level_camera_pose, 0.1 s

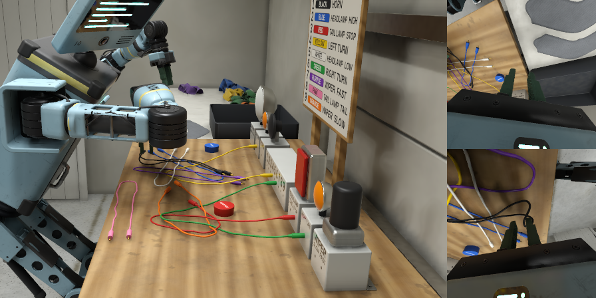R -244 471 1492, -3 93 35, -100 0 -10, 20. L -212 302 1845, 23 97 -12, 45 1 89, 26. Base. Camera 519, 1 30 96, 100 -3 0
R439618623497593535400500490020 L447576711523597488545501589026 B500500500

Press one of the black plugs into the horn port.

R439612621497593535401500490020 L447575711
